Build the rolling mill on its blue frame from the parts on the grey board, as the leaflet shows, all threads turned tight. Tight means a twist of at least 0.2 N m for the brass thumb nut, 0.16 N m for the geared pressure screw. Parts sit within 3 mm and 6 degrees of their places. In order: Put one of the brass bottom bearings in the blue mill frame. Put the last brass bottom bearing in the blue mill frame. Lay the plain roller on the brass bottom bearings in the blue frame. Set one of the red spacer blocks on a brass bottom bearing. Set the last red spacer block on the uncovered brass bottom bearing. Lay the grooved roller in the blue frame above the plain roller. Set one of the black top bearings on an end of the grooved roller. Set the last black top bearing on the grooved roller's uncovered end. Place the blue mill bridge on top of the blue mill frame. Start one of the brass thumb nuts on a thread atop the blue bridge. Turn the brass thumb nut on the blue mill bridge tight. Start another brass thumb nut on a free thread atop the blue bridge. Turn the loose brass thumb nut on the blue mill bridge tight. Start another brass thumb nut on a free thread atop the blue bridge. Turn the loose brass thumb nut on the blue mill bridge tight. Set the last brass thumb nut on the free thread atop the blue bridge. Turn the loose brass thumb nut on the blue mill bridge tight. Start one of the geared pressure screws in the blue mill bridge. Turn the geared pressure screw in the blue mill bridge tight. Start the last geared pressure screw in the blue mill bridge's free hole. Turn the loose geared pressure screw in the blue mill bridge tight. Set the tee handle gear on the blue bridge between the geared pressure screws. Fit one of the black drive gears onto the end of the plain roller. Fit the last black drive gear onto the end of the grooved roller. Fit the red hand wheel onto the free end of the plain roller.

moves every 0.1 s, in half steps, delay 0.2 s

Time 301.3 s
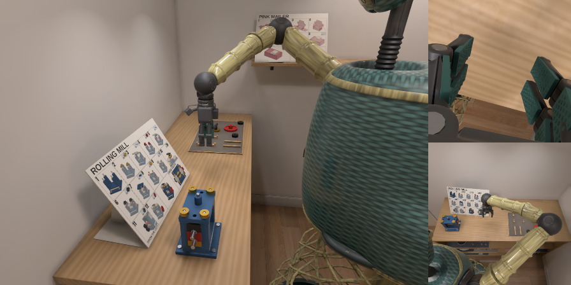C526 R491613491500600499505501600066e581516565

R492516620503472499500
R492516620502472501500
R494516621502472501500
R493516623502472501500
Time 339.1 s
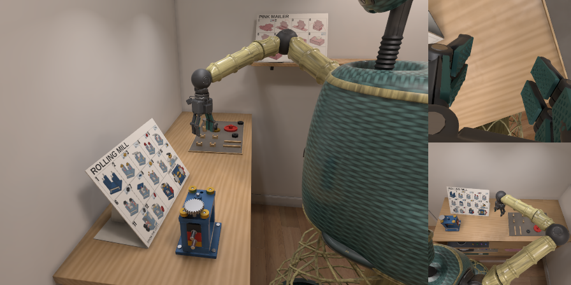C526 R486614520500600499575500566066e592526574

R501516624502476501500
R501516624502478501500e533532520
R501516624503478499500e529534518
R499516623503476499500
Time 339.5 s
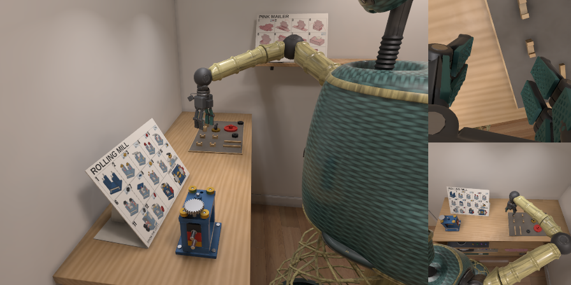C526 R487618552500600499560501580066e601533580

R499514623502476501500
R501516624502478501500
R501516624502478501500
R499516623502476501500
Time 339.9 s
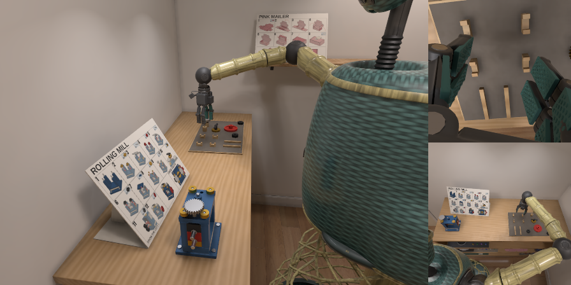C526 R487622579500600499545500589066e605539582

R497516623502476501500
R498516621502480501500
R498516616502484501500
R499514601502490501500
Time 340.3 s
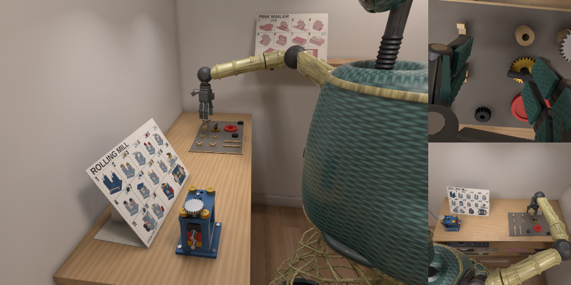C526 R487626607500600499529501596066e603545583

R498512579
R497516547
R496518518
R495512502
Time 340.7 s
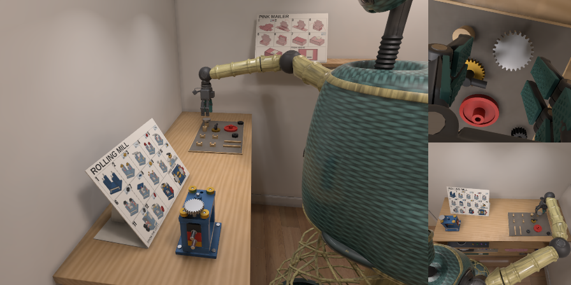C526 R488630625500600499524501597066e598550583

hold
R499498497
hold
hold
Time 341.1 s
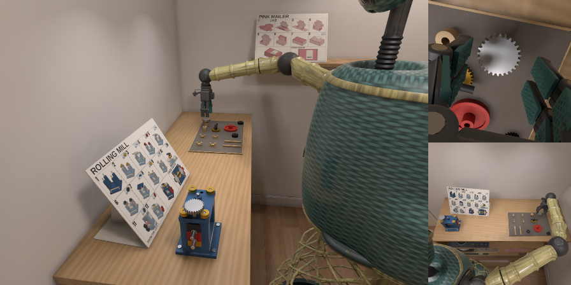C526 R487632626500600499524501597066e597551583

hold
R497500496
hold
R497498496
R498498499
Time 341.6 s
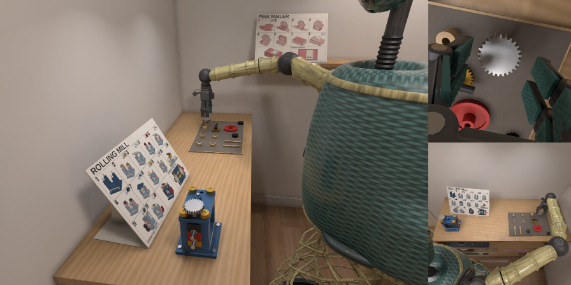C526 R487632626500600499525500597066e597551583

hold
hold
R499508497502498501496
R499518497
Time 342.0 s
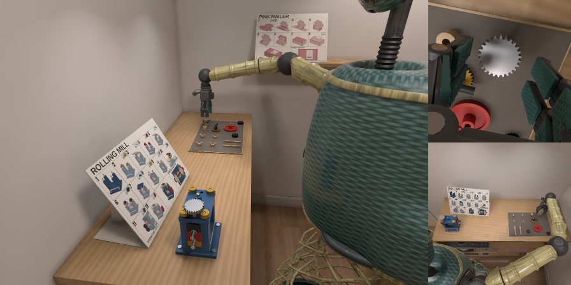C526 R487632626500600499525501597066e597551583

R501530498
R500534500
R500530500
R501520498
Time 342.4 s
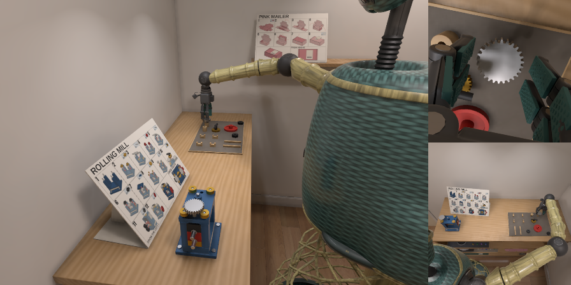C526 R487639626500600500524500597062e597553583

hold
R499500497
R499498497500500500477
hold
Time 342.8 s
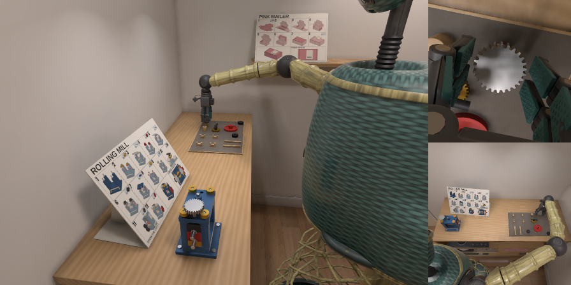C526 R487641626500600500524500597062e596555583

hold
hold
hold
hold
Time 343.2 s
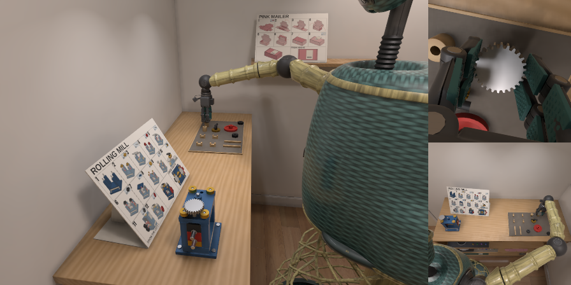C526 R487641625500600500524500597049e596555583

R500486500
R500470500
R500444496
R499428488e511478501
R499436469500494500500e517476501
R500460445500486500500
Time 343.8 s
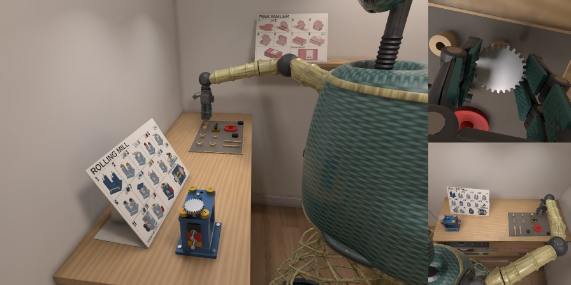C526 R487630625500600500524500597049e598551583

R500474416501466498500
R500476392499444497500
R500476378498430499500
R500478374498422499500
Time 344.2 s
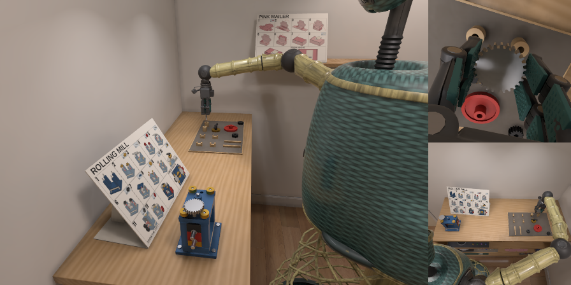C526 R487624608500600501498499600049e604545583

R500480374498418499500
R499478376498420499500
R500478374498420499500
R500478374498420499500e493494497
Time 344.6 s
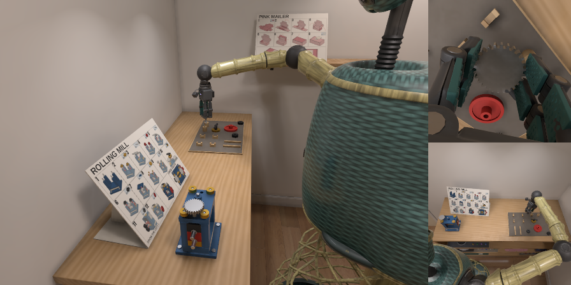C526 R487619580500600501442499581049e606542583

R500478374498420499500e485496495
R500478374498418499500
R499478371498418499500
R499478371498418499500
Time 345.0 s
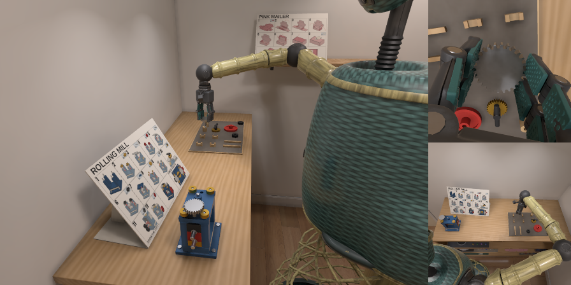C526 R488615553500600501406500533049e604539582

R498480373500418500500
R498480373500420500500
R501480372499420497500e447494481
R501480372499420497500
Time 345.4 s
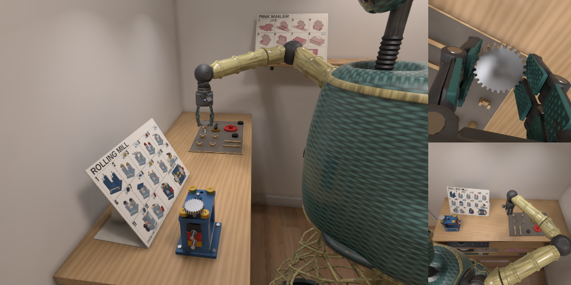C526 R488611529499600501402500480049e595536579

R498482373498418499500
R498480373498418499500
R499480371498420499500
R501480372500420500500e429496464
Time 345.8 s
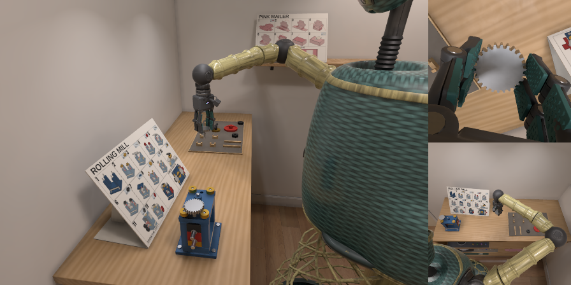C526 R488606498500600501438501422049e581534573

R500480374500420500500
R500482374498420499500
R500482374498420499500
R500482374498420499500
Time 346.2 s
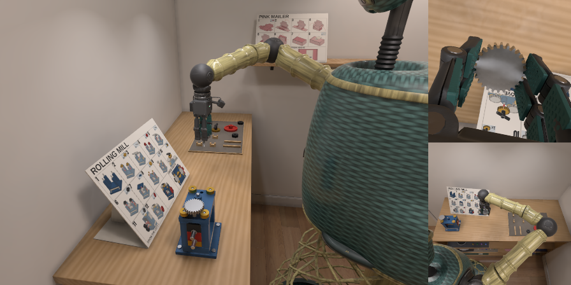C526 R488602474500600501487501401049e564532563

R500482374498420499500
R499482376500420500500
R501482377499422502500e421510425
R501482377497424501500
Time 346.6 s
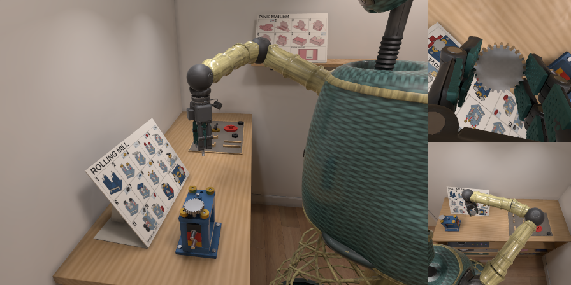C526 R488599446501600501547500412049e546531548

R502482379498432499500
R500486387500446500500
R501494405500468500500
R501502432
